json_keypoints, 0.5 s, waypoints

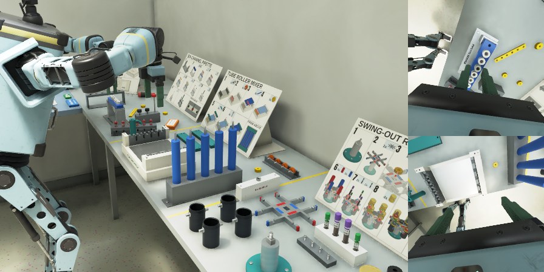R 395 -365 1093, 0 0 -100, 0 -100 0, 110. L 409 282 955, 0 0 -100, 97 24 0, 26. Base. Camera -63 -1651 1508, 42 82 -38, 89 -45 0
{"right": {"points": [395.4, -365.5, 1213.3, 395.2, -300.4, 1093.3, 395.2, -430.4, 1093.2]}, "left": {"points": [409.7, 282.1, 1075.0, 431.6, 287.9, 954.9, 387.1, 276.9, 955.0]}, "base": [0.0, 0.0, 0.000]}

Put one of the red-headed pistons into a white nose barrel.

{"right": {"points": [395.9, -365.8, 1212.8, 395.6, -300.7, 1092.9, 395.6, -430.7, 1092.7]}, "left": {"points": [389.7, 179.6, 1064.8, 403.9, 197.5, 944.8, 374.5, 162.4, 944.8]}, "base": [0.1, -0.1, 0.000]}
